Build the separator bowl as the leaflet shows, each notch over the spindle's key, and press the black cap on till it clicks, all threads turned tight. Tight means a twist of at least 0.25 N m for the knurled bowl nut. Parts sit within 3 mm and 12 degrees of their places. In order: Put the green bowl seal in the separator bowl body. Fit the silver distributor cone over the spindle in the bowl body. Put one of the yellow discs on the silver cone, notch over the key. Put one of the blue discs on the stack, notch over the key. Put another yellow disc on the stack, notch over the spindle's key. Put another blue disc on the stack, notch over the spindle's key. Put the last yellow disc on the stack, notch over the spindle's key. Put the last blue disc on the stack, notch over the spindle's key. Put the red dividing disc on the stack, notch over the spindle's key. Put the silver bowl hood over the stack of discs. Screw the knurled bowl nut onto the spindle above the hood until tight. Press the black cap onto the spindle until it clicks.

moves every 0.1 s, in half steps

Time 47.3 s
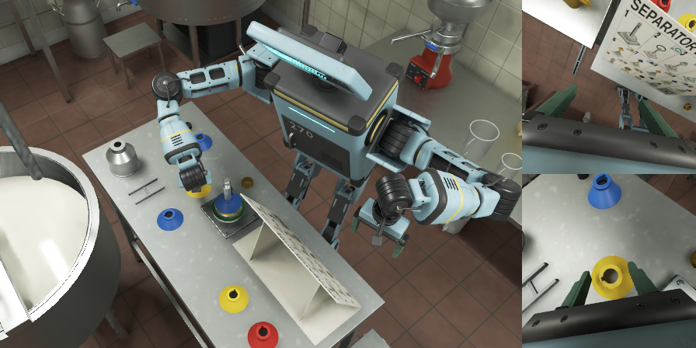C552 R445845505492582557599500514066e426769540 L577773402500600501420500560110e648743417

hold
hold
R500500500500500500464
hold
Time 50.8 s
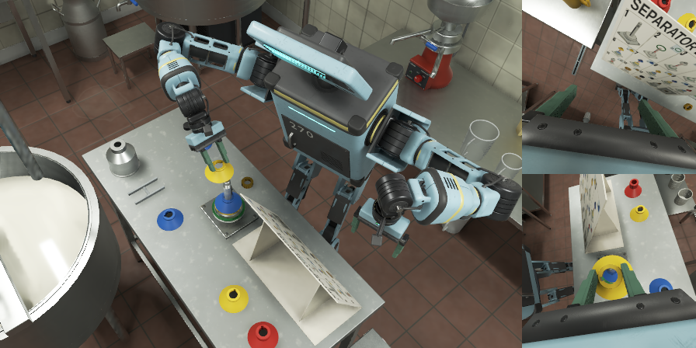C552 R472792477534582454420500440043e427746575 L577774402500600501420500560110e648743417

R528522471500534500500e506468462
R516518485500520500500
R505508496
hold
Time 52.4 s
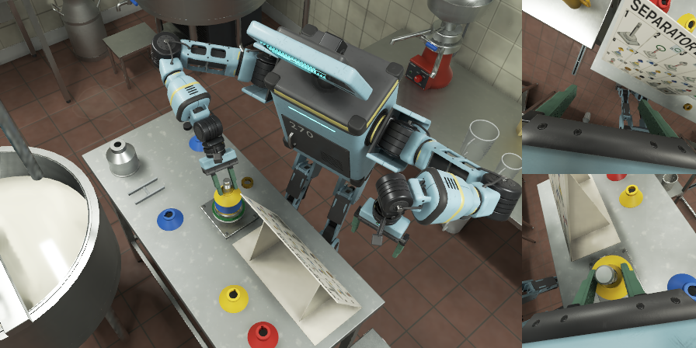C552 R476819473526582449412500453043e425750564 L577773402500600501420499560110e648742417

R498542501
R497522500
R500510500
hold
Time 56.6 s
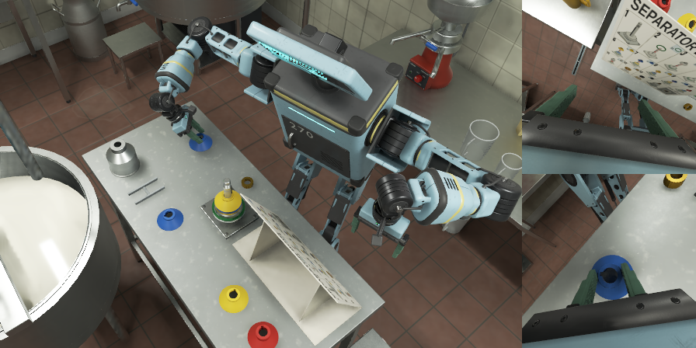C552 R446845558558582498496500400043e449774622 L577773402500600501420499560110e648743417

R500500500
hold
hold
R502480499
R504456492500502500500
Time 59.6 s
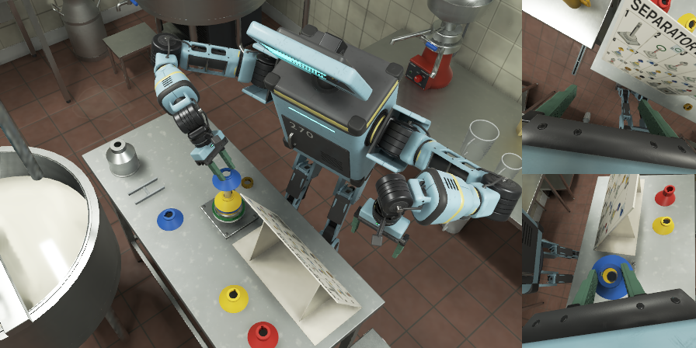C552 R476797474549582470448500415043e425749563 L577773402500600501420499560110e648743417

R498540501
R498544501
R500544500e498512497
R500546500e498512497
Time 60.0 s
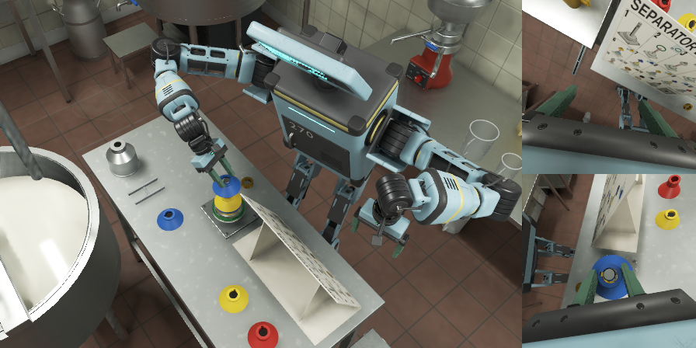C552 R476806474549582470448500415043e424753563 L577774402500600501420500560110e648743417

R500552500e498516494
R500560500e496520495
R498558501e498518491
R498552501e498520491
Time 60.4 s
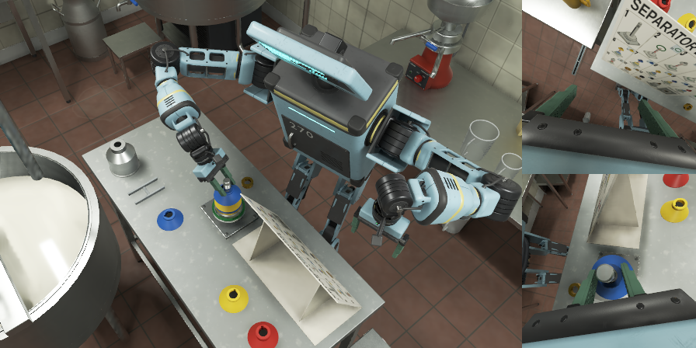C552 R476818474549582470448501415043e424757561 L577774402500600501420500560110e648743417

R499536498
R499524498
hold
hold
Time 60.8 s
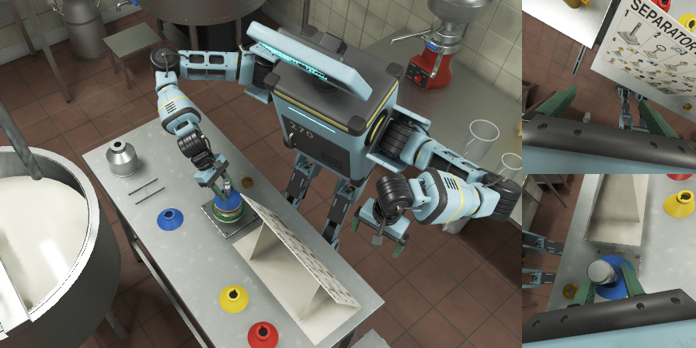C552 R476823474549582470448500415043e423759560 L577773402500600501420499560110e648743417

R498502501
hold
R498504501500500500524
hold
R495502504
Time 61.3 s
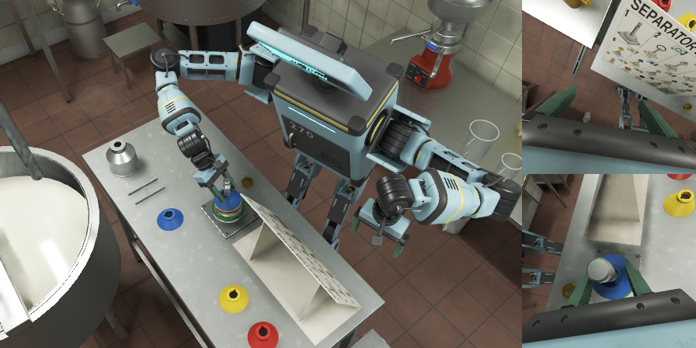C552 R476824474549582470448500415062e423760561 L577774402500600501420500560110e648743417

R479484512
R457466523500498500500
R433452525501488502500
R420442517500472500500
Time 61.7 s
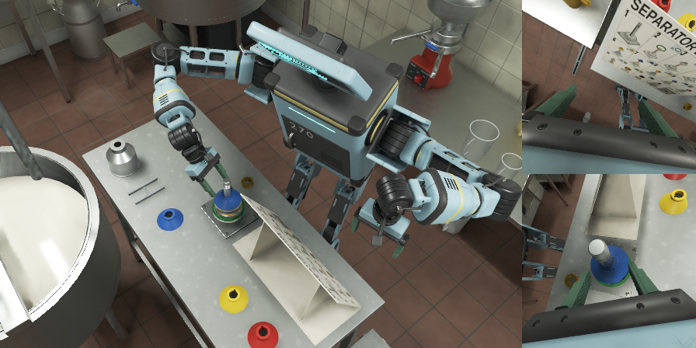C552 R467818478550582472451500413067e424759568 L577773402500600501420499560110e648743417

R415436498500456500500
R415436483500446500500e501476440
R416434474500442500500
R422436475500446500500
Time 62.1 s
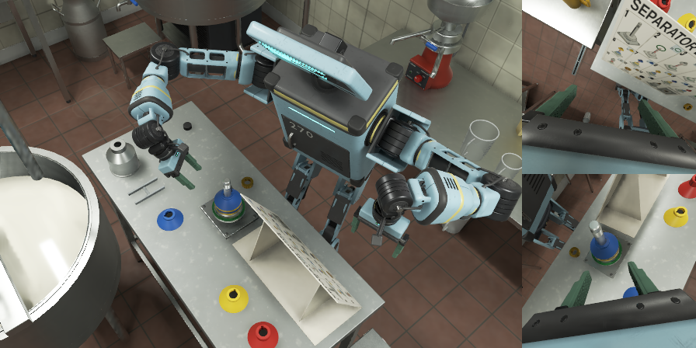C552 R448804476557582492486500401067e424755558 L577773402500600501420500560110e648743417

R438450480500462500500
R455464485501478502500
R475480491
hold
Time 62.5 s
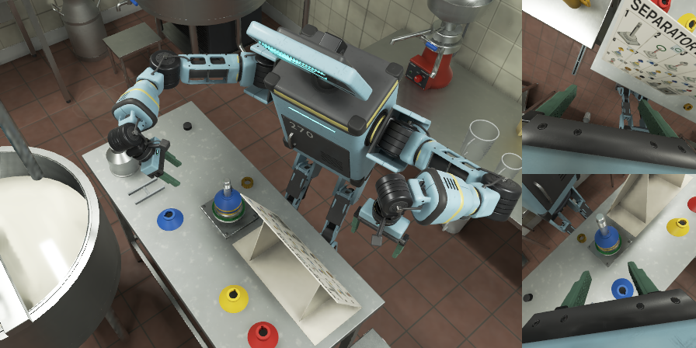C552 R438795473557582503505500400067e426753546 L577774402500600501420500560110e648743417

hold
hold
B501502500
B505507500
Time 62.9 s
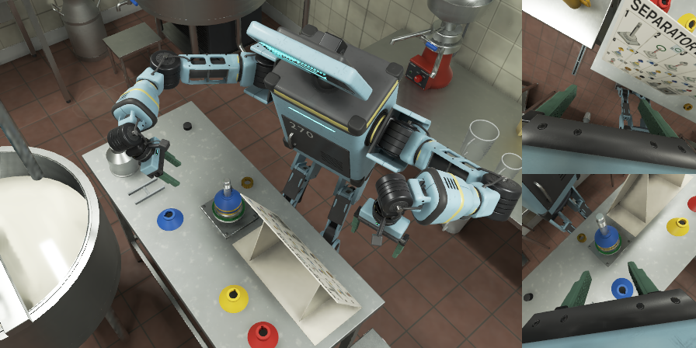C552 R438795473557582503505500400067e426753546 L577773402500600501420500560110e648743417

B511514500
R501500494500500500500 B516520500
B520526500
B523530499
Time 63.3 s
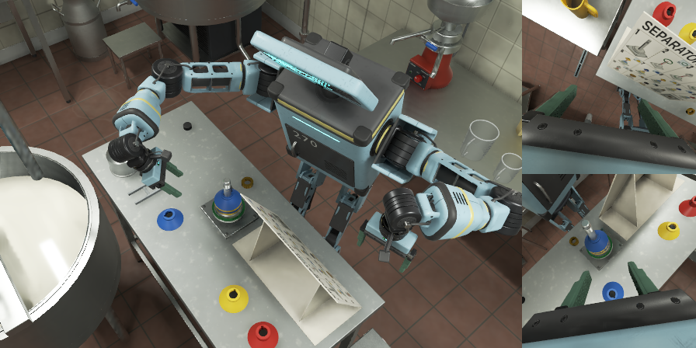C552 R441795461557582503505500400067e429753536 L580773390500600501420500560110e651743407

B524533499
B524533500
B524531500
B521527500
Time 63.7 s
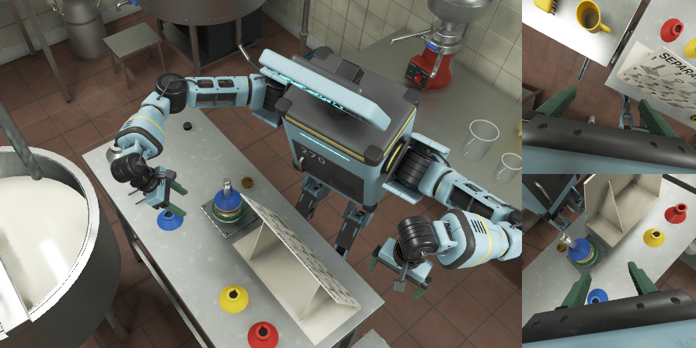C552 R446795444557582503505500400067e434753519 L585774372500600501420499561110e656743390

B517522500
B512516500
B507509500
hold
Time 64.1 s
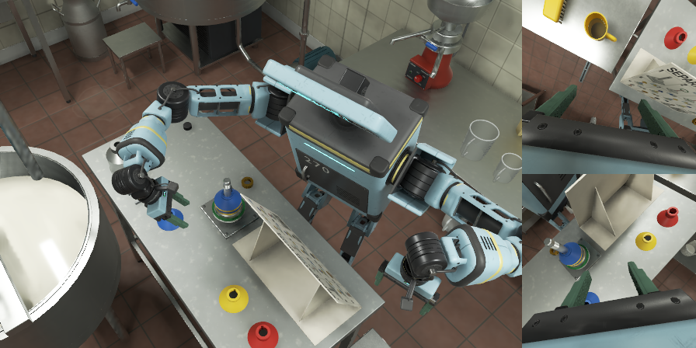C552 R448795436557582503505501400067e436753509 L587774365500600501420499561110e658743381

hold
R509532495500498500500 B500500500
R520564484500494500500
R530586474500490500500
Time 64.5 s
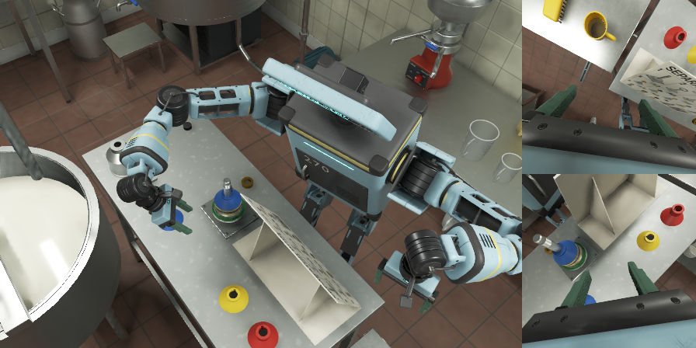C552 R451804435557582505508500400067e436756508 L587774365500600501420500561110e658743381

R532592470500486500500
R537592466500486500500e512536450
R543586458499486498500e518534442
R551572445497488500500e524532433
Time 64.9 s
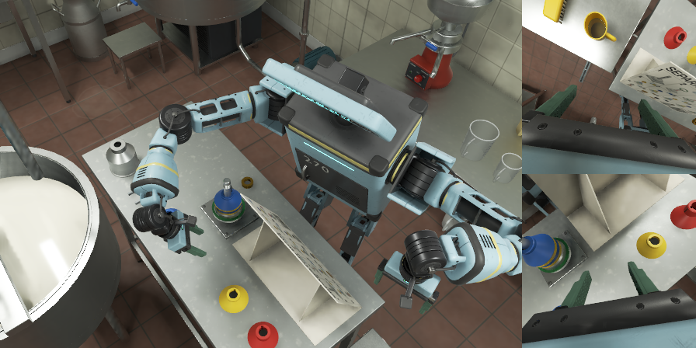C552 R460824426557582511519500402067e438764497 L587773365500600501420500561110e658743380

R558558434498492501500
R563536425
R565520418
R567512417500500500500
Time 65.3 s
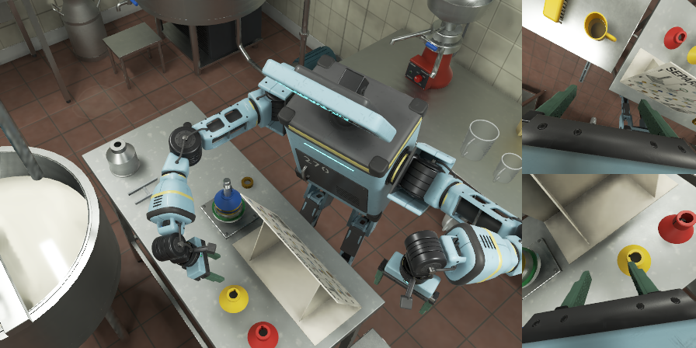C552 R473831409556582512521500402067e447770480 L587773365500600501420500561110e658743380

R565512421
R552522436
R532534457
R514526479
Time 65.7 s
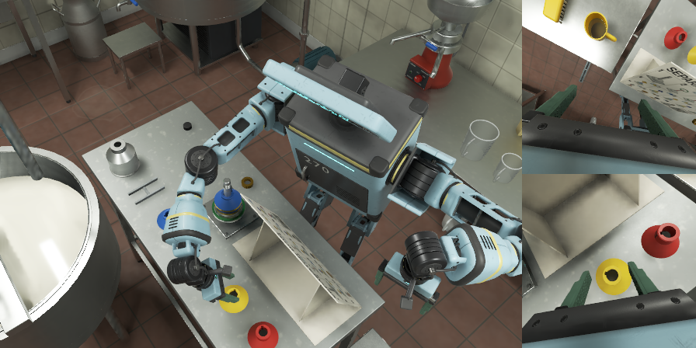C552 R483836397556582513521500402067e459775466 L587774365500600501420500561110e658743380

hold
hold
hold
hold
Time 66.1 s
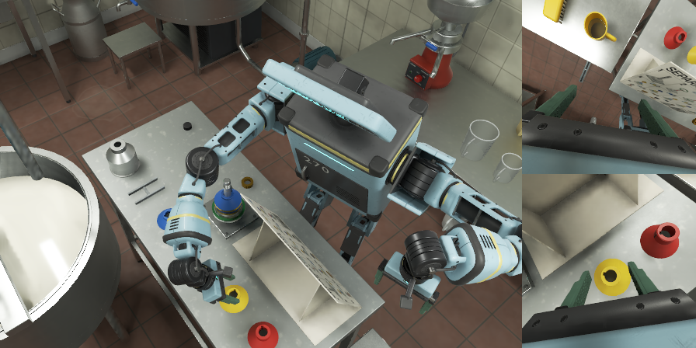C552 R483837397556582512521500402067e460775465 L587773365500600501420500561110e658743380

R500516503
R499532506
R501538504
R501532502
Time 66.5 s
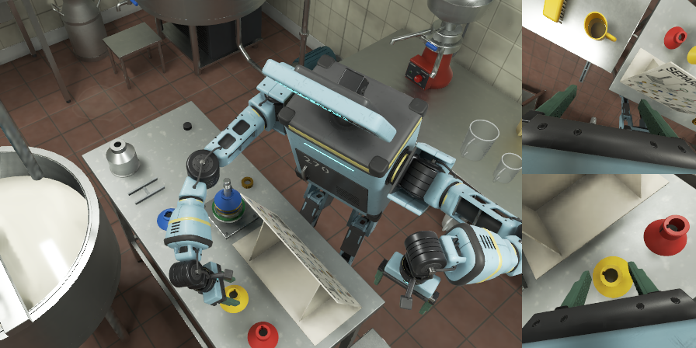C552 R483843398556582512521500402067e460778465 L587773365500600501420500561110e658743380

R500522500
R500512500
hold
hold
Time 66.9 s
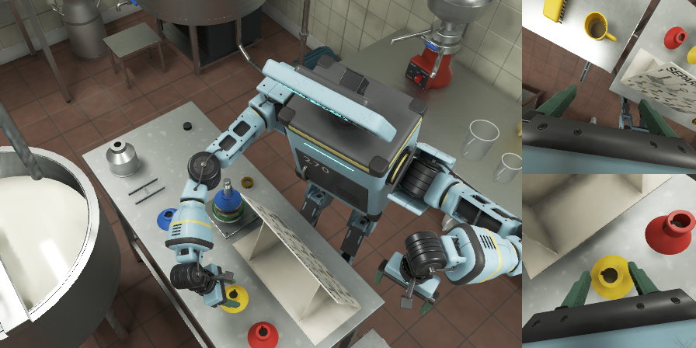C552 R483845398556582512521500402067e461780465 L587773365500600501420499561110e658743380

R500500500500500500464
hold
hold
hold
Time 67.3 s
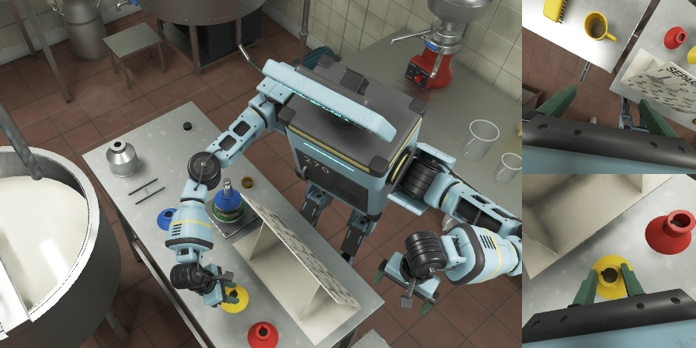C552 R483845398556582512521500402042e461780465 L587773365500600501420500561110e658743380

hold
hold
R497480505e489480506
R488460514e476468519
R469458538e457468542
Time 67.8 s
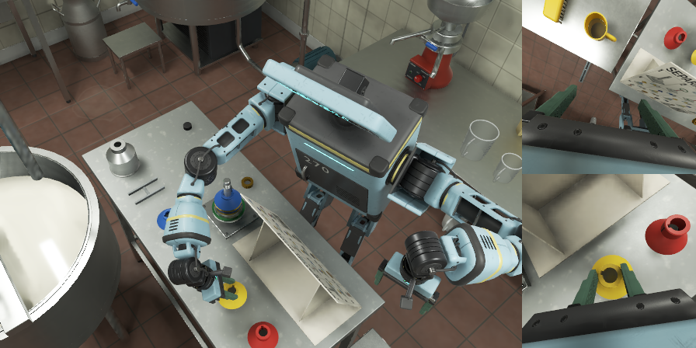C552 R481840400556582512521500402041e458776466 L587773365500600501420499561110e658743380

R451468564e441472564
R441472577
R439474578
R445468579500502500500
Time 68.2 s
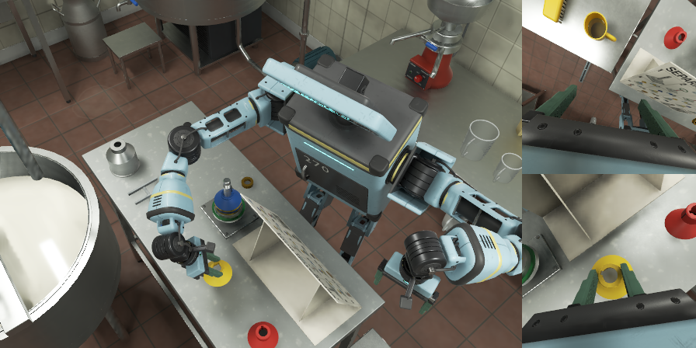C552 R469834416556582511521500402041e446771482 L587774365500600501420499561110e658742380

R454458580500504500500
R467446577502510499500
R481436573502518499500
R495424565502522499500e475456594
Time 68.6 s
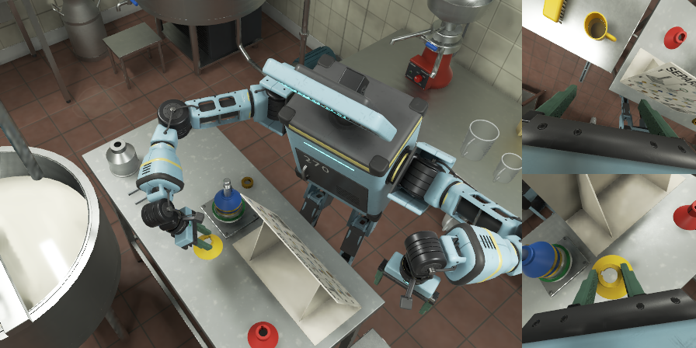C552 R463821433557582505510499401041e436765503 L587774365500600501420499561110e658742380

R507418558502526499500
R514416553502528499500
R518414552500530500500
R521420555500530500500
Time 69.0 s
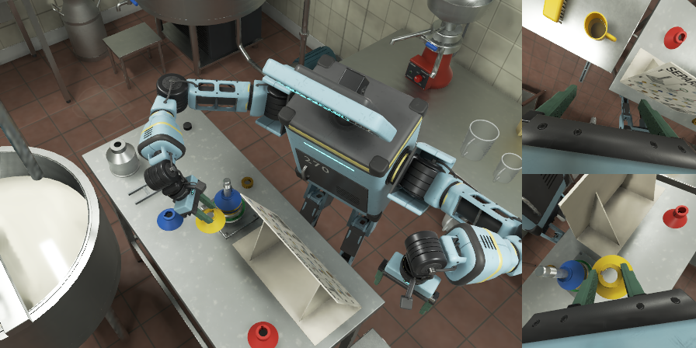C552 R466803445557582493488499401041e434757523 L587773365500600501420499561110e658743380

R522426564502530499500
R524438573502528499500e511490598
R528454580502526499500e517498606
R531474588502524499500
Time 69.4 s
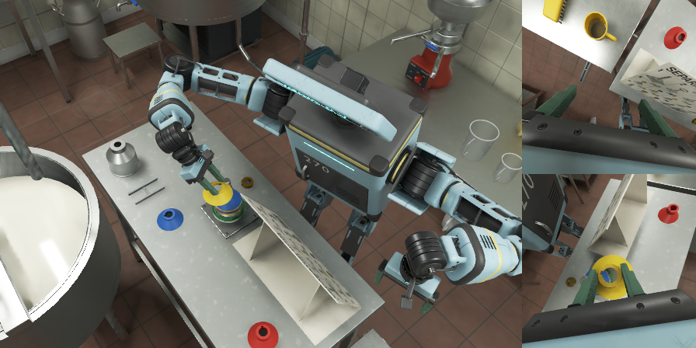C552 R472791461554582481467500405041e436754544 L587773365500600501420499561110e658742380

R531494588502520499500
R525514570500514500500
R517524548500508500500
R509518524502504499500
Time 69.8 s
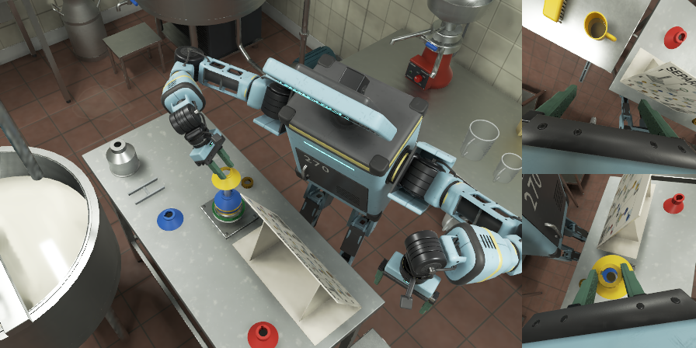C552 R477794475552582476458499409041e442761563 L587773365500600501420499561110e658742380

R502508506
hold
hold
hold
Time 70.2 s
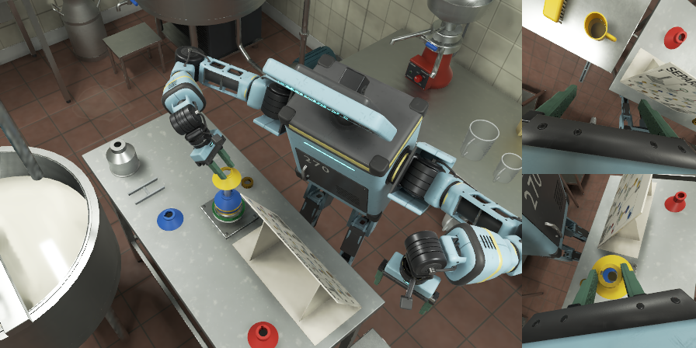C552 R477794475552582476458500409041e442761563 L587773365500600501420499561110e658742380

R497514500
R497530500
R499542498
R500546500
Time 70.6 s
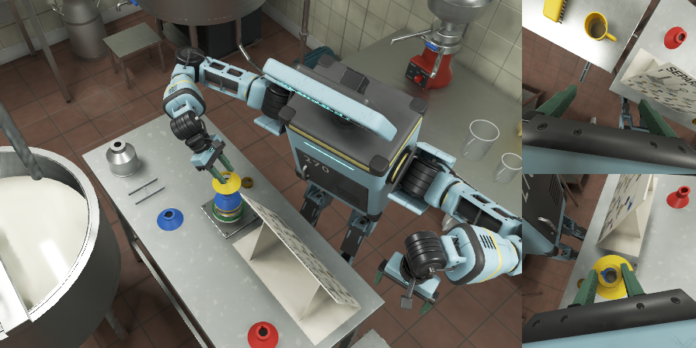C552 R477801474552582476458500409041e443763564 L587773365500600501420500561110e658742380

R500544500
R500540500
R500546500
R499554498
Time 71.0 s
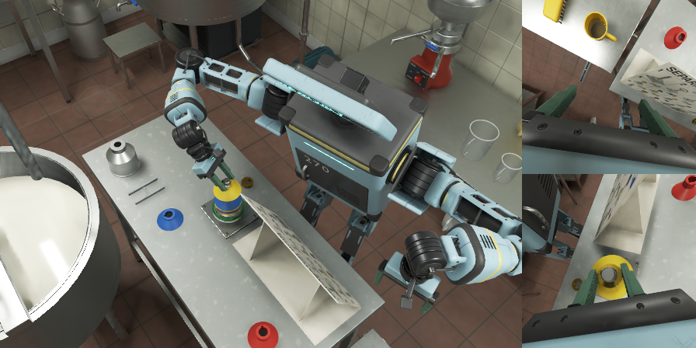C552 R477811475552582476458500409041e443764564 L587773365500600501420500561110e658742380

R499556498
R500550500
R498536501
R500520500
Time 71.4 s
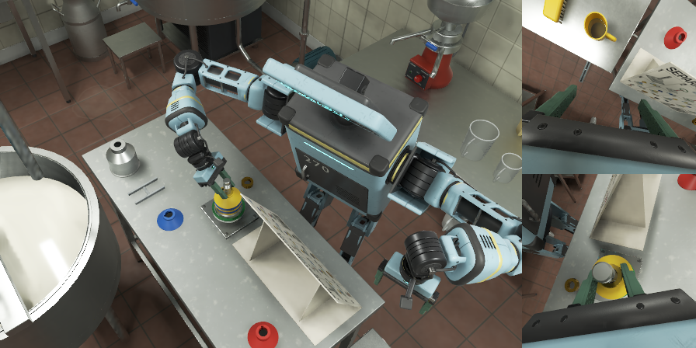C552 R476821475552582476458500409041e442766564 L587773365500600501420500561110e658742380

R500510500
hold
hold
hold
R500504500500500500525
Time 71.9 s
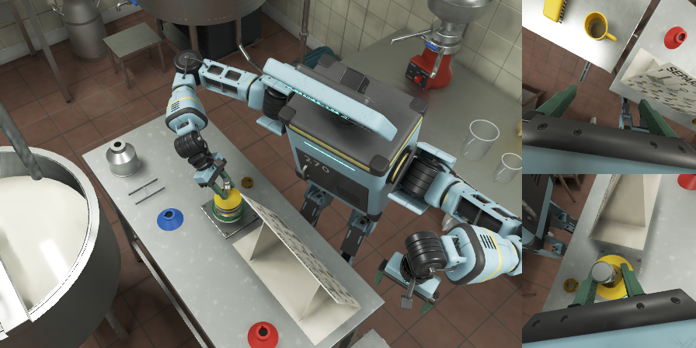C552 R477821475552582476458500409041e442766564 L587774365500600501420499561110e658742380

R496504501
R476488511
R452466520500504500500
R435452521500522500500
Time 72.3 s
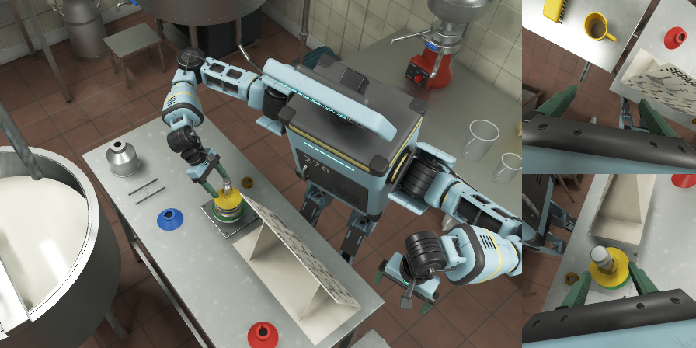C552 R469817477551582474455499411066e444766567 L587773365500600501420499561110e658742380

R429450513500544500500
R432458498500558500500
R440472486500564500500e522512528
R443484479500566500500e519514521
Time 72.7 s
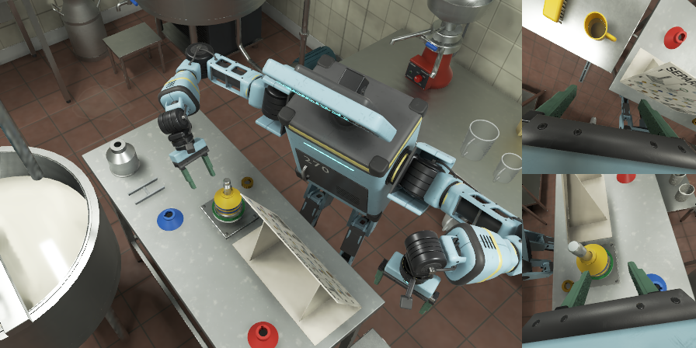C552 R455809476535582455421500439066e450768576 L587774365500600501420499561110e658743380

R445492479500566500500e515510516
R447492481500566500500e511504511
R449498484502566499500e508502507
R449502484500568500500e504500502
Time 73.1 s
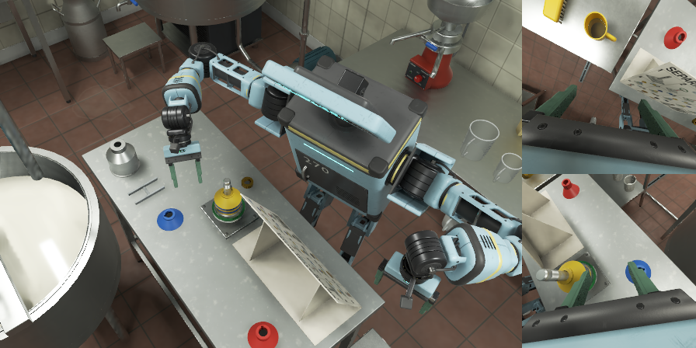C552 R443808473509582443401500484066e452769579 L587773365500600501420499561110e658743380

R452504484500568500500e499498496
R452510487500568500500
R452514487500568500500
R456522489500566500500
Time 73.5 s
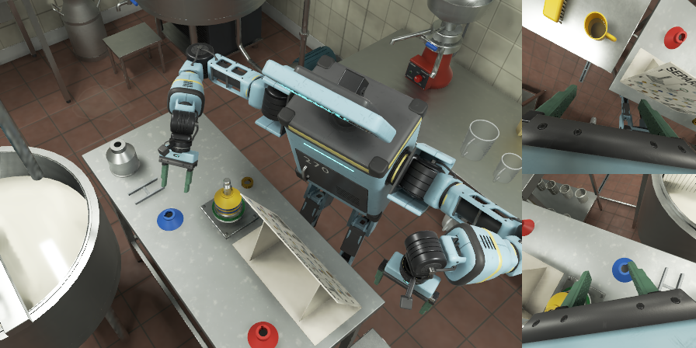C552 R433810470480582446406499534066e451769577 L587773365500600501420500561110e658743380

R459528489502568499500
R465536492502568499500
R469542494500568500500e465490446
R476548499500568500500e465486439
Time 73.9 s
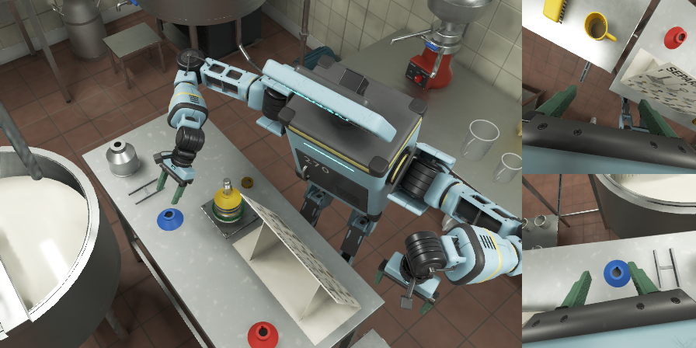C552 R426818468457582463434500575066e444767567 L587773365500600501420500561110e658743380

R480552500500568500500
R483560501500568500500
R486564498500564500500
R490562500500550500500
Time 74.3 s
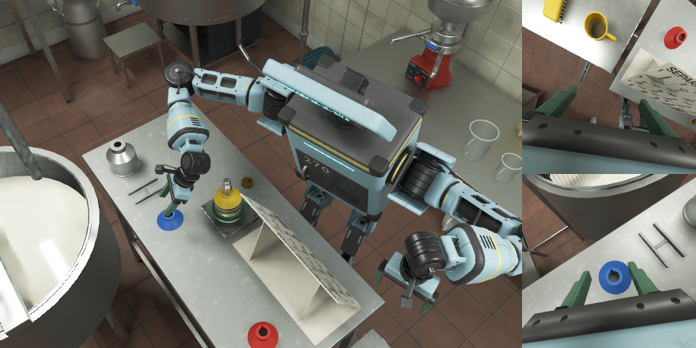C552 R422831468444582487476500597066e437766550 L587774365500600501420500561110e658743380

R496554501500532500500
R498532501500516500500
hold
hold
R500500500500500500500
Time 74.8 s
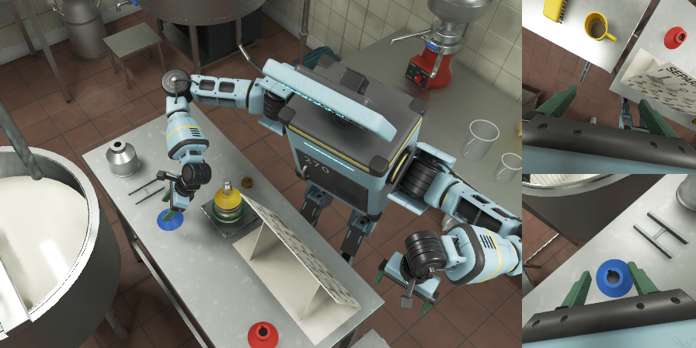C552 R422837468443582493487500599066e435768543 L587773365500600501420500561110e658743380

R500500500
hold
R500504500
R501522504
R502542506e498504491
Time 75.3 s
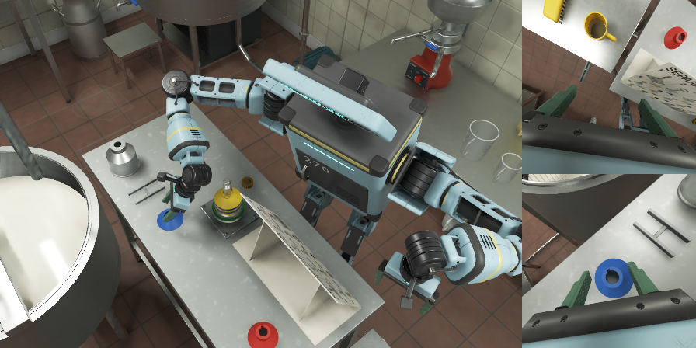C552 R422840469443582493487500599066e435769543 L587773365500600501420499561110e658743380

R504538505e498506491
R502522499
hold
R500502500
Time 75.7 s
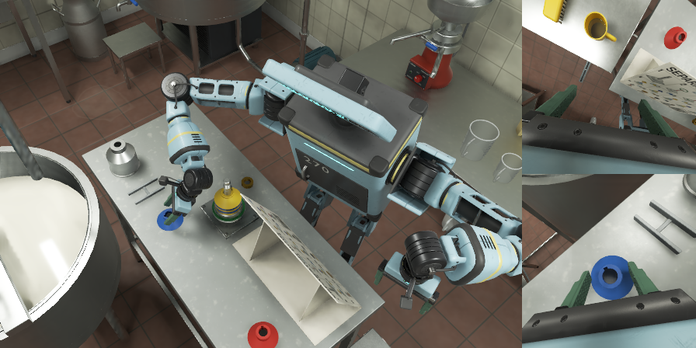C552 R422845469443582493487500599066e435770541 L587773365500600501420499561110e658743380

R500500500500500500464
hold
hold
hold
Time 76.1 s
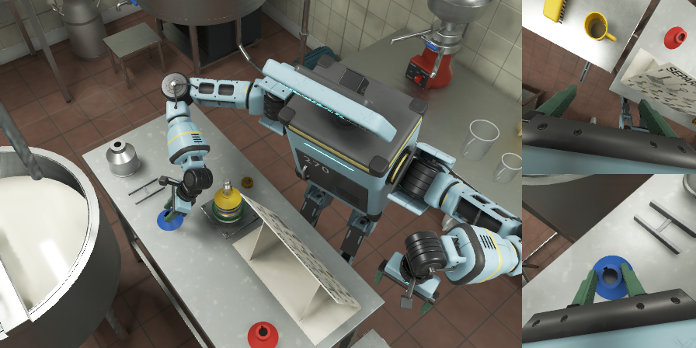C552 R422845469443582493487500599043e435770541 L587773365500600501420499561110e658743380

hold
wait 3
R501480502500496500500
R503458500500488500500
R512444499500470500500
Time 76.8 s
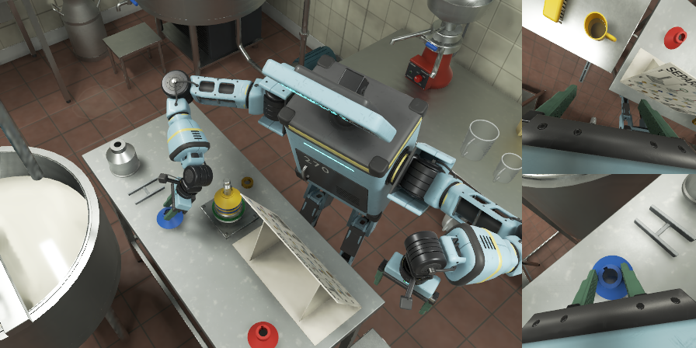C552 R422840469443582490483500599043e435769544 L587773365500600501420499561110e658743380

R520442500500454500500
R526444500500444500500
R528448501497440500500
R528454501497438500500
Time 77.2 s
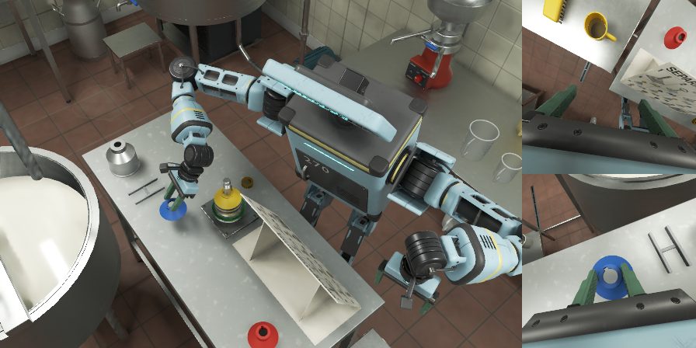C552 R428828469451582469446500584043e440767560 L587773365500600501420499561110e658743380

R526456500500438500500
R526458500500438500500
R524460499500438500500
R524462499498440501500
